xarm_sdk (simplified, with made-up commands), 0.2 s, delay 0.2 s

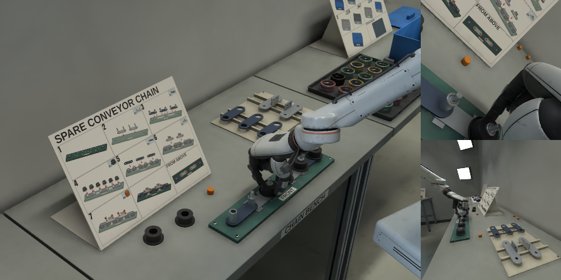R 373 412 46, 7 -17 -98, 96 26 3, 21, tips 21 38 176, 21 95 178, 9 64 89, -14 61 80, -31 60 72. Base. Camera -556 1233 968, 70 -47 -54, -54 -84 3
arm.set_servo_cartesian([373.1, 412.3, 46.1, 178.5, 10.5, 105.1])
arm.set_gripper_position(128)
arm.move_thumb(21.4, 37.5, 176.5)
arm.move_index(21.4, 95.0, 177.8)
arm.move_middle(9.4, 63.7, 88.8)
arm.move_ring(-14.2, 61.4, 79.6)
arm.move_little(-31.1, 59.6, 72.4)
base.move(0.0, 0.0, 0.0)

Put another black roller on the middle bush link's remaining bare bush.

arm.set_gripper_position(168)
arm.move_thumb(21.2, 31.9, 176.6)
arm.move_index(21.4, 100.3, 177.9)
arm.move_middle(9.3, 64.0, 89.6)
arm.move_ring(-14.3, 61.1, 80.4)
arm.move_little(-30.8, 59.1, 73.4)
